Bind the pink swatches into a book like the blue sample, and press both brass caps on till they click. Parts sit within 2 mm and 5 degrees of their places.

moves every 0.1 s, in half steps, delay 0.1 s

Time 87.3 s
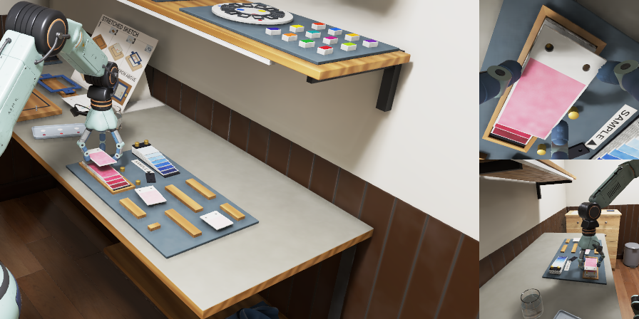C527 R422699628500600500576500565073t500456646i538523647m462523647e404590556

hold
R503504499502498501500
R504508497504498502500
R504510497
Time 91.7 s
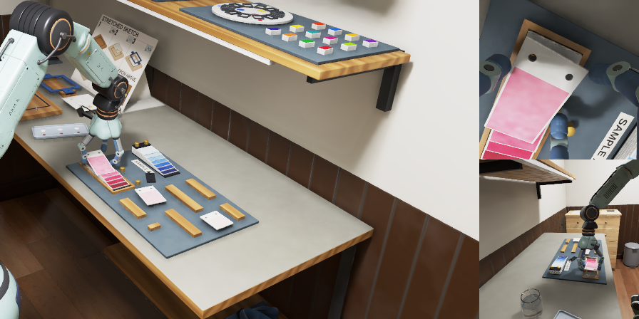C527 R422702630487597518581500559069t500445647i532518647m469518648e408589553

Ri495497500m505497500
Ri495497500m505497500
Ri495497500m505496499
Rt500501500i495497499m506496498
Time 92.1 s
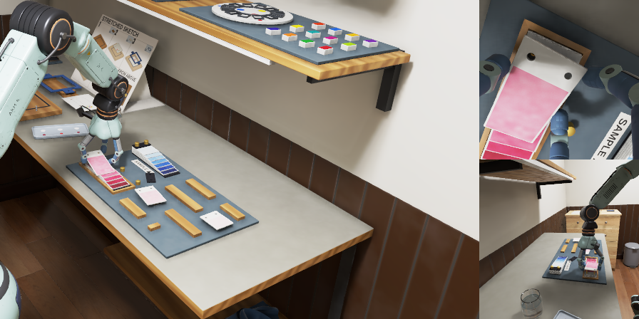C527 R422702630487597518581500559061t500445647i527515648m475515648e408589553

R500498500t500502500i494497499m506495498
R500494500499498497500t500504499i493497498m506495497
R499490502495498496500t500505499i494497498m505494498
R497488505488494492500t500507500i494496498m505494498
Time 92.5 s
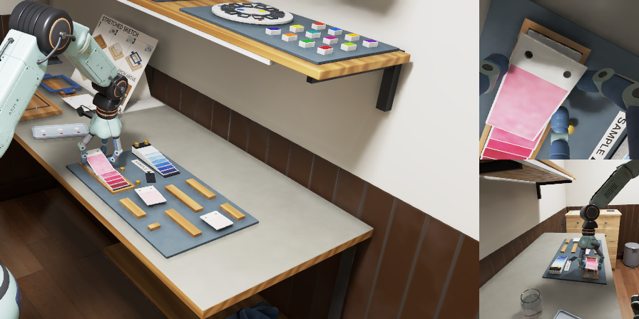C527 R422701630488598518580499559054t500444646i521513646m479513646e407589553

R497492507482490487500t500507500i500499500m503493499
R496496509479490483500
R496498509479492483500t500497500i504502501m498502501
R497500507487494489500
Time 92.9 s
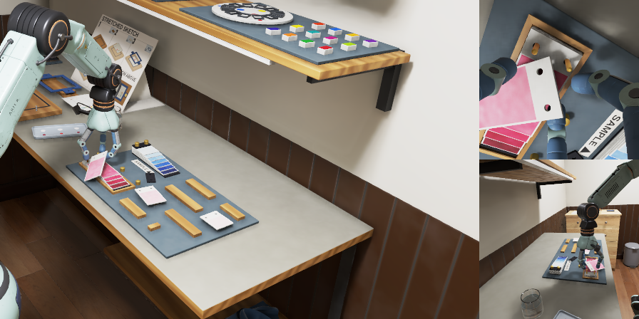C527 R422700632497600504577500564044t500451646i519511646m482507645e405591556

hold
hold
hold
hold
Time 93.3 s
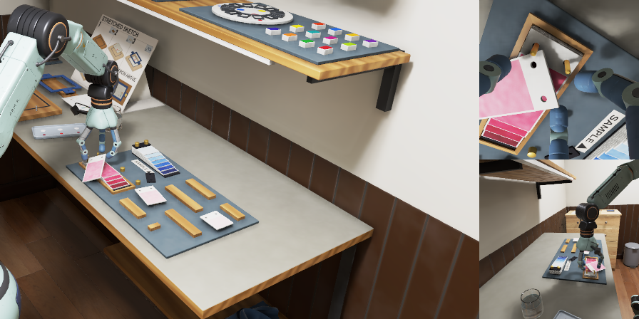C527 R421700632500600501575500566052t500446646i521512646m479512647e404593559

hold
hold
R502500501t500509500i516509500m484510500
Rt500508500i519511500m481511500
R502502501
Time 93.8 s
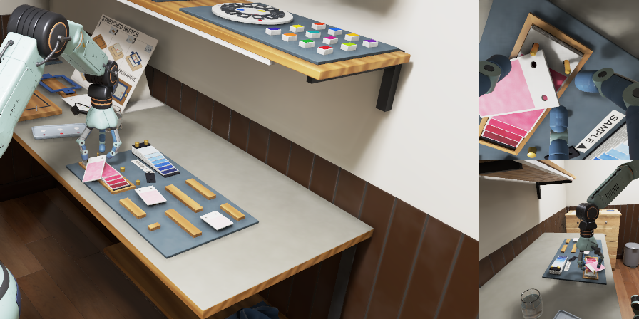C527 R422700632500600501575500566055t500447646i524514646m477513647e404593559

R503504499
R504502500
hold
R504496500
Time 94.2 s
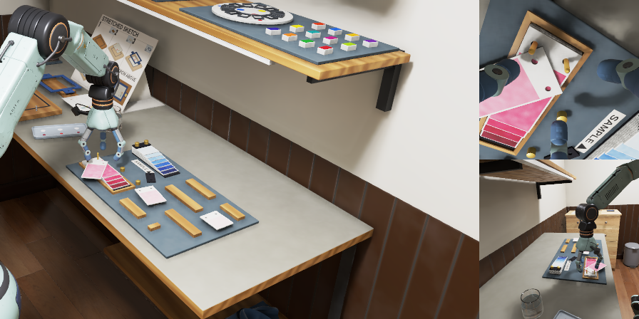C527 R422700632500600501575500566076t500453646i540523646m460523647e404593559

R506494496
R506490487
R506488478
R504488473
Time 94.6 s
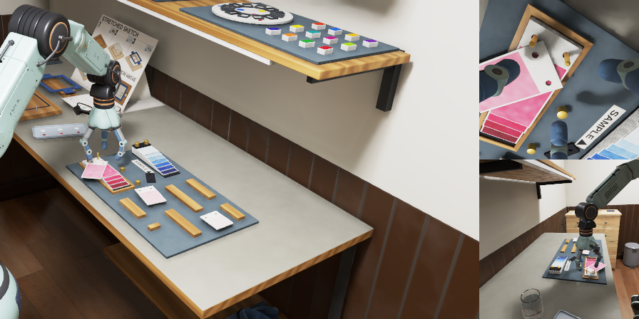C527 R423699631500600501575500566077t500453646i540523646m460523647e404592558

R500490473
R499494484
hold
hold
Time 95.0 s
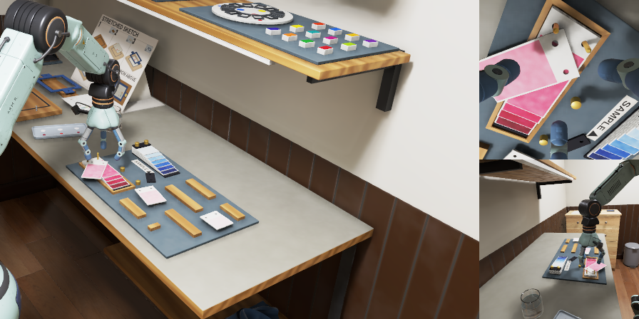C527 R424697626500600501575500566077t500453646i540523646m460523647e404588554

hold
hold
R498500499
hold
R498500499500504500500
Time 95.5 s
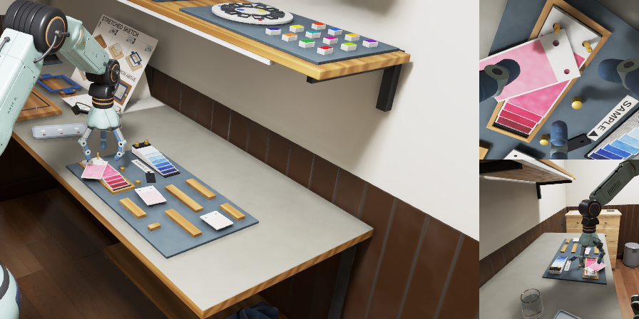C527 R424697626500600501575500566077t500453646i540523646m460523647e404589554

R498500499500514500500
R498500499500524500500
R500500500500528500500
R500500500500530500500
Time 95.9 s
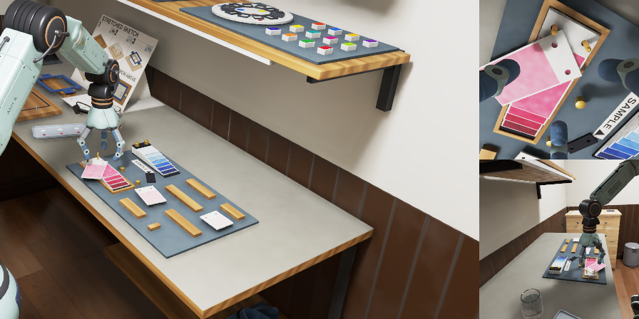C527 R423697626500600501581500558077t500453646i540523646m460523647e404588554

R498500499500532500500
R496500498500534500500
R496500498500534500500
R498500499500534500500
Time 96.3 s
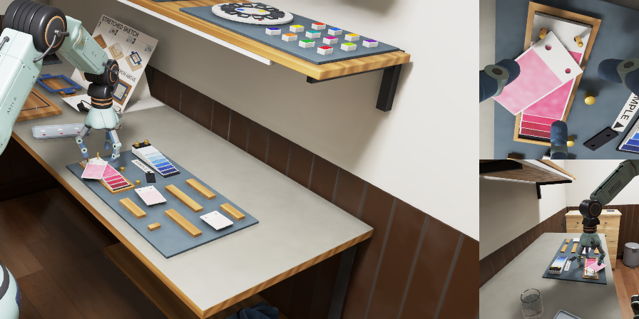C527 R423697626500600501593500537077t500453646i540523646m460523647e404588554

R498500499500536500500
R498500499498536499500
R496500498498536499500
R496500498500538500500
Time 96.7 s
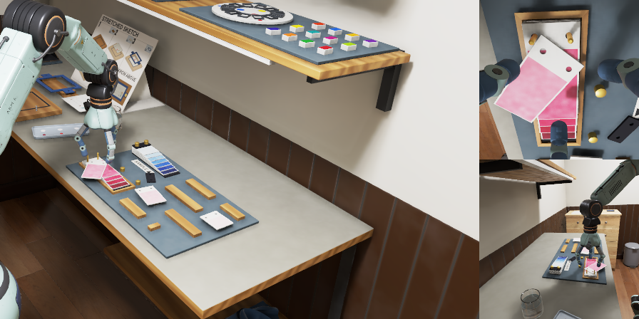C527 R422697625500600500599500512077t500453646i540523646m460523647e404588554

R496500498500538500500
R496500498500538500500
R496500498500540500500
R496500498500540500500
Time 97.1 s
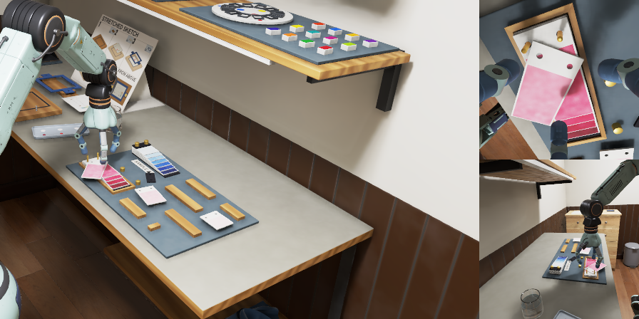C527 R422697625500600500599500483077t500453646i540523646m460523647e403588554

R496500498500538500500
R496502498500538500500
R496502498500540500500
R496500498500540500500
